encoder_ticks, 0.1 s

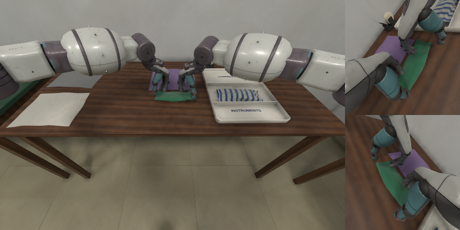R joints 117 37 -93 92 75 -62 29, 810 -80 858, -19 -9 -98, 85 49 -21, 84, tips 21 6 153, 30 110 155, 6 111 154. L joints 120 35 -97 88 80 -61 23, 824 73 859, -20 13 -97, -81 53 24, 50, tips 21 -23 153, 30 -93 155, 6 -93 155. Torso joints 375. Base. Head 0 49. Camera 232 0 1322, 66 0 -75, 0 -100 0
3379,2474,993,3098,2904,1340,2375,84,21,6,153,30,110,155,6,111,154,3414,2441,948,3048,2959,1352,2315,50,21,-23,153,30,-93,155,6,-93,155,375,0,0,2048,2050,2601

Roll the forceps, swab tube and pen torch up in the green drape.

3369,2463,995,3083,2912,1351,2334,84,21,6,153,30,110,155,6,111,154,3405,2429,947,3041,2949,1358,2322,50,21,-23,153,30,-93,155,6,-94,155,375,0,0,2048,2050,2601
